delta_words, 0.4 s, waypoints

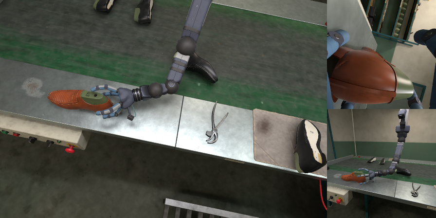R -211 761 388, -96 12 -25, -23 -86 47, 127, tips 0 -71 147, 71 0 147, 0 72 147, -71 0 147. Base. Camera 1551, 8 89 44, 100 -9 0

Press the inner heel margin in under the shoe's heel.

R right 4 up 4 near 12 tipaway 16 ccw 2 tipleft 4 open 1t500499500i500500500m500500500r500500500 B500500500
